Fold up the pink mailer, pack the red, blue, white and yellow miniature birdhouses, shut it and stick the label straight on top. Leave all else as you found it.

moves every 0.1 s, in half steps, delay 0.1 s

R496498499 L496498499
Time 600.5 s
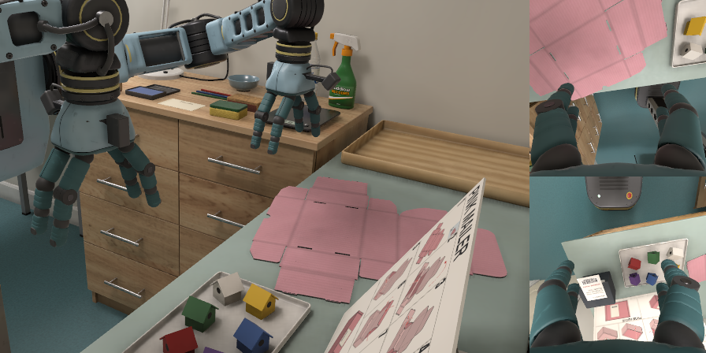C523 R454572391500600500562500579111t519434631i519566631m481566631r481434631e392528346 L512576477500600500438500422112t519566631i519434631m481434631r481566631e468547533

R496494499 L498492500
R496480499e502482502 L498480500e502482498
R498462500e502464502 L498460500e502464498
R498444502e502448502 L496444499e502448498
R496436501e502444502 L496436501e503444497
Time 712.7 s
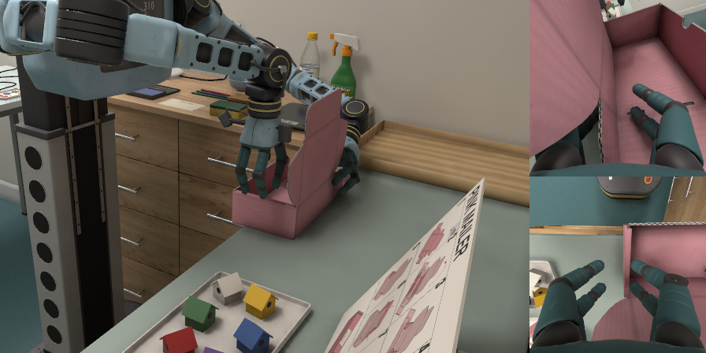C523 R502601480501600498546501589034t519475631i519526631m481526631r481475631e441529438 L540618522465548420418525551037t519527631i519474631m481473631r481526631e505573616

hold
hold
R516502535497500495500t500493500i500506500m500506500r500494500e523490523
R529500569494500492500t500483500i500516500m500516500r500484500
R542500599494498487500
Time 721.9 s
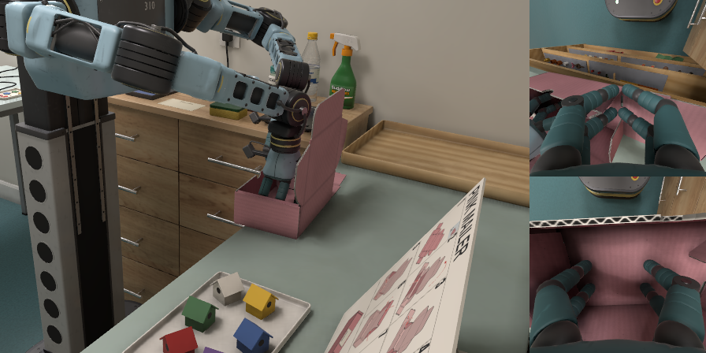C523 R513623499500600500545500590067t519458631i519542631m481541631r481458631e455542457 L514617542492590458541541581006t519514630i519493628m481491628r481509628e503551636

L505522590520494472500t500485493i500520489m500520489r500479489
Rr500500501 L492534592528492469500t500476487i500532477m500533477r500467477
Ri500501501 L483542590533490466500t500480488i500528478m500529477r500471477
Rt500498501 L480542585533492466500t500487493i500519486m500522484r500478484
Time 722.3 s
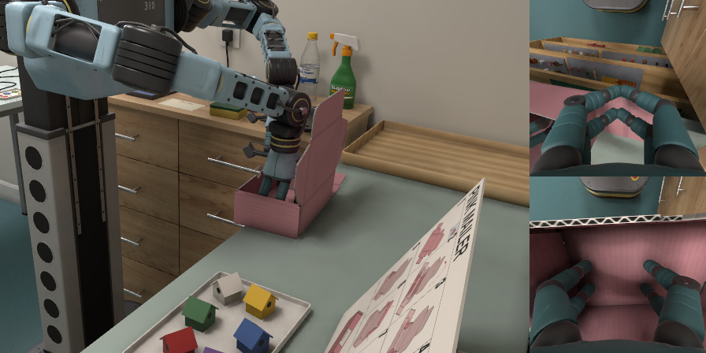C523 R513623499500600500545500589067t519458631i519542631m481541631r481458631e455542457 L515620557508594468544526586000t519508627i519499625m481495627r481505627e497544644

Rm500502501 L487530559524494474500t500493497i500511493m500514491r500486491
Lt500499500i500502498m500505497r500495497
Lt500506503i500493503m500495502r500505502
Rm500502500 Lt500508503i500490504m500492503r500508503
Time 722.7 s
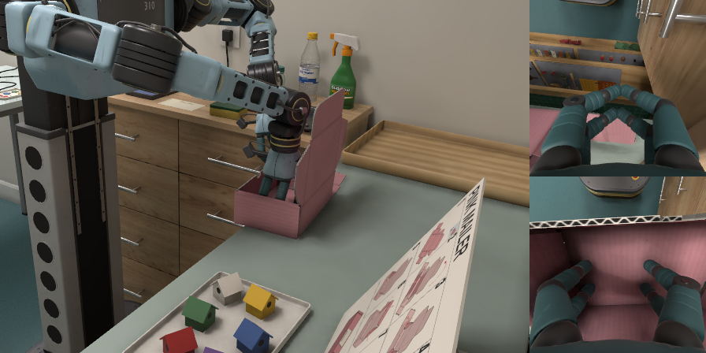C523 R513623499501600500545500589067t519458631i519542631m481541631r481459631e456542457 L513625567522596480543509590000t519510628i519497626m481493627r481506627e493541647

Ri500500501
Lt500495498i500507497m500508496r500492496
Rr500499500 Lt500482491i500524485m500525485r500475485
Rt500497500 Lt500472483i500536471m500537471r500463471
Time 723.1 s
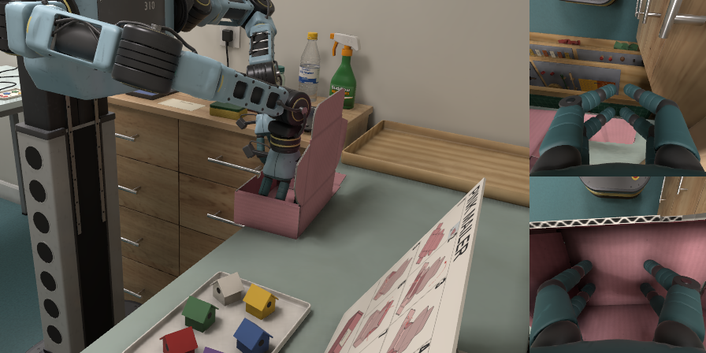C523 R513623499500600500545500589067t519459631i519542631m481541631r481459631e456542457 L513625567522596481543508590003t519513629i519494627m481492627r481508627e493541647

Lt500480487i500528477m500530476r500470476
Rm500503500 Lt500486492i500519486m500522484r500478484
Lt500493497i500511493m500514491r500486491
Ri500500501 Lt500499499i500502498m500506496r500494496
Lt500505502i500493503m500497501r500503501
Lt500509503i500488504m500491503r500509503
Rt499497501 Li500490504
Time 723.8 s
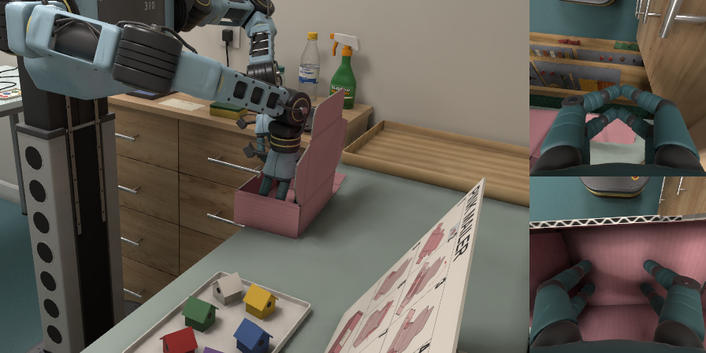C523 R513623499500600500545500589067t519458631i519542631m481541631r481458631e456542457 L513625567522596481543508590003t519513628i519494626m481492627r481508627e493542647

Lt500492497i500510495m500512494r500488494
Lt500477488i500530480m500531479r500469479
Lt500471482i500537470m500538469r500462469
Lt500480487i500528477m500531474r500469474
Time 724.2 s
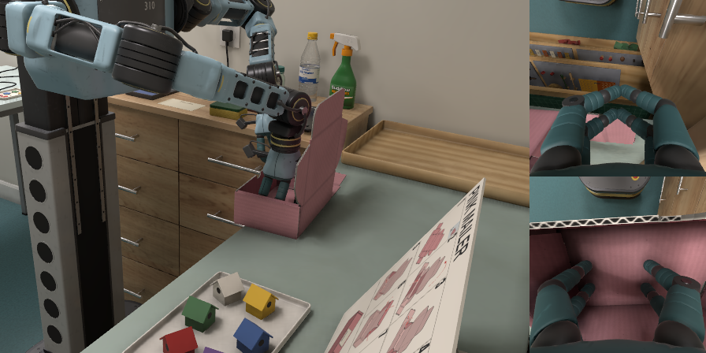C523 R513623499500600500545500589067t518458631i519542631m481542631r481458631e456542457 L513625567522596481543508590000t519509626i519499624m481495625r481505626e494542647

Rt500497500 Lt500486492i500520485m500524482r500476482
Ri500499501 Lt500492496i500512492m500516489r500484489
Lt500498499i500504497m500508495r500492495
Rr500501500 Lt500504502i500495502m500499500r500501500
Lt500509504i500487506m500490504r500510504
hold
Lt500499500i500501500m500503499r500497499
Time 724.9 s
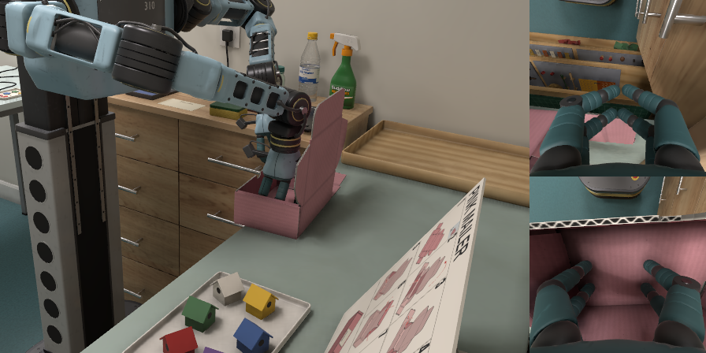C523 R513623499500600500545500589067t518458631i519542631m481542631r481458631e456542457 L513625567522596481543508590006t519515629i519493627m481490627r481509627e494542647

Lt500482491i500524485m500525485r500475485
Lt500471482i500538469m500539469r500461469
Rt501498500 Li500531474m500532473r500468473
Lt500484491i500521485m500524482r500476482
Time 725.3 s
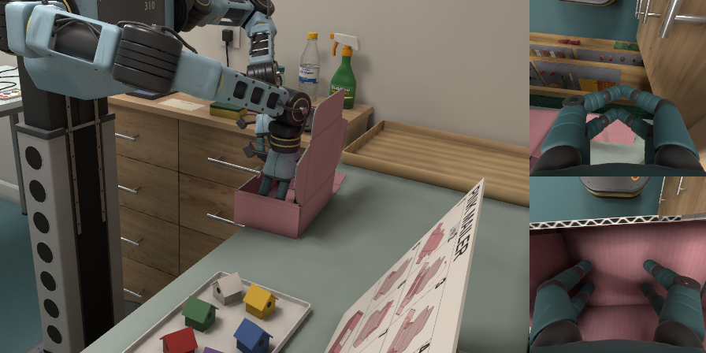C523 R513623499500600500545500589067t518458631i519542631m481542631r481458631e456542457 L513625567522596481543508590000t519509626i519500623m481495625r481505625e494542647

Lt500491495i500512492m500516489r500483488
Lt500497499i500504498m500508495r500492495
Lt500503502i500496502m500499500r500501500
Rr500502500 Lt500509504i500487506m500490504r500510504
hold
Ri500498501 Lt500499499i500501500m500503499r500497499
Lt500482491i500523485m500525485r500475485
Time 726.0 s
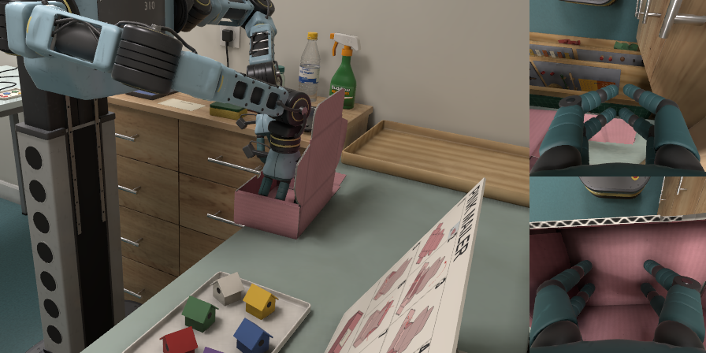C523 R513623499500600500545500589067t519458631i519542631m481542631r481458631e456542457 L513625567522596481543508590009t519516630i519491627m481488628r481511628e493541647

Lt500471482i500538469m500539469r500461469
Lt500476485i500531474m500532473r500468473
Lt500484491i500521485m500524482r500476481
Rt500497501 Lt500490495i500513492m500516489r500483488
Lt500497499i500505498m500508495r500492495
Lt500503502i500496502m500499500r500501500
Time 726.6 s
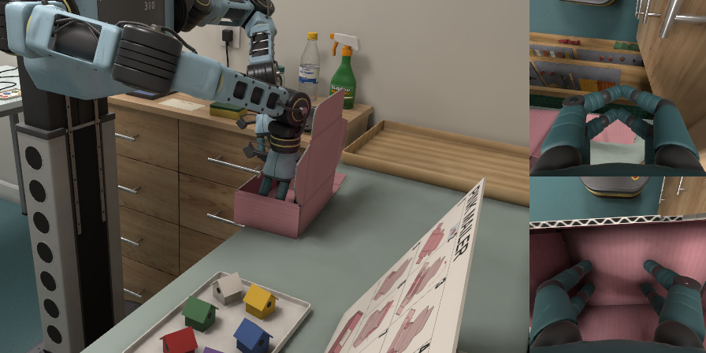C523 R513623499500600500545500589067t519458631i519542631m481542631r481458631e456542457 L513625567522596481543508590000t519509626i519499623m481495625r481505625e493541647

Lt500509504i500487505m500490504r500510504
Rm500503501r500499500 Li500488505
Rr500499500 Lt500499499i500501500m500503499r500497499
Ri500497501 Lt500482491i500523486m500524485r500475485
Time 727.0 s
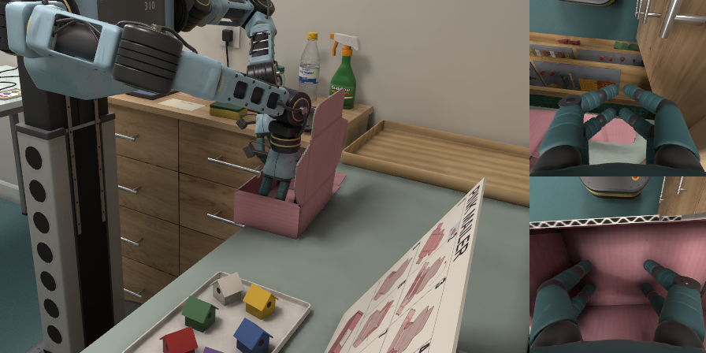C523 R513623499500600500545500589067t519458631i519542631m481542631r481459631e456542457 L513625567522596481543508590011t519517630i519489628m481487628r481513628e494542647

Lt500471482i500538470m500538469r500461469
Lt500476485i500531474m500532474r500468473
Lt500483490i500522483m500525481r500475480
Lt500489495i500514491m500518489r500482488
Lt500495498i500507496m500510495r500490494
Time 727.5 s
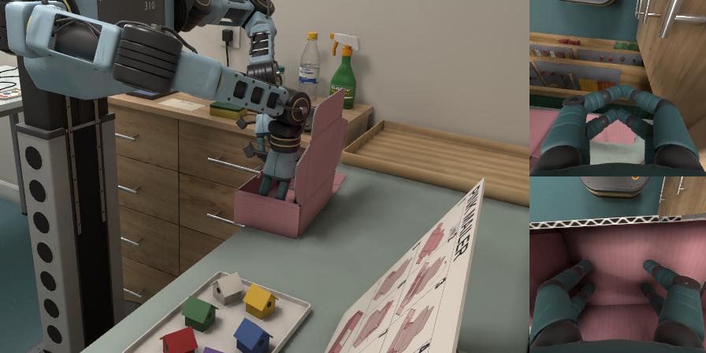C523 R513623499501600500545500589067t519458631i519542631m481541631r481459631e456542457 L513625567522596481543508590000t519509627i519499623m481495625r481505625e494542647

L502502499499500498500t500500501i500501500m500503498r500497498
Rt500498500 L501514497496498483500t500502501i500496501m500499500r500501500
L499530496489496462500t500508502i500487504m500490503r500510503
L499544491485494445500t500512503i500480506m500482505r500518505
L498548489481494436500t500511503m500483505r500517505
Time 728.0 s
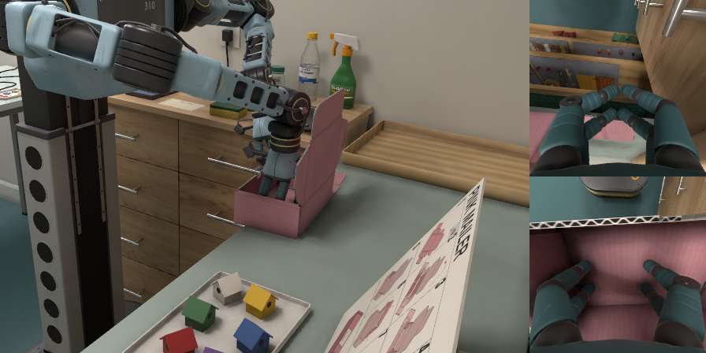C523 R513623499501600500545500589067t519458631i519542631m481541631r481459631e456542457 L513628567533592478543506590006t519514629i519492626m481490626r481510627e493542647

L505544482479496437500t500506502m500490503r500510503
L514540478480496441500t500501501i500496502m500497502
Rm500504500 L531522474486500457500m500501501r500499501
L547502476492506477500t500498500i500501500
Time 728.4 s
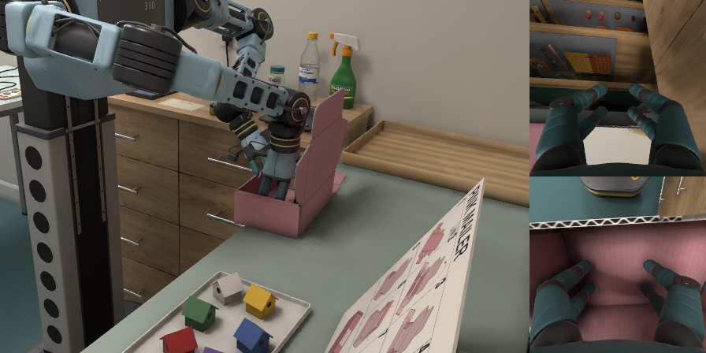C523 R513623499501600500545500589067t519458631i519542631m481541631r481459631e456542457 L516635565563572471541501591027t519522631i519479631m481477631r481523631e493553644

L549470487497522495500t500498500i500502500m500502500r500498500
L540446499500536507500m500502500r500498500
L526432507502548518500m500502500
Rr500499500 L521430506504550528500t500499500m500503500
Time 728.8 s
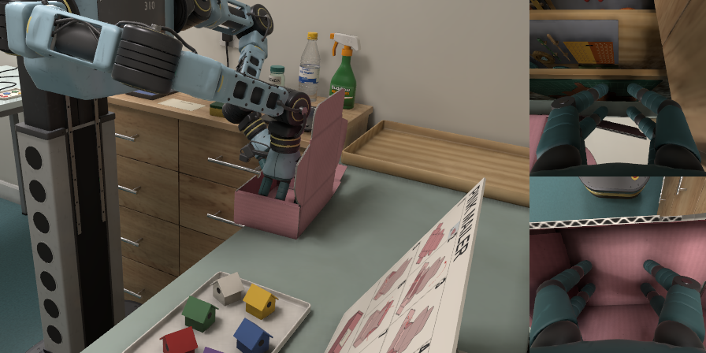C523 R513623499501600500545500589067t519458631i519542631m481541631r481459631e456542457 L523629563558570459556501583024t519520631i519480631m481480631r481521631e492545647

L514434500504548535500m500502500r500499500
Ri500497502 L513438494503542537500i500501500m500502500r500499500
L511440488501536538500m500503500
L511444483502534539500t500499500m500504500r500499500
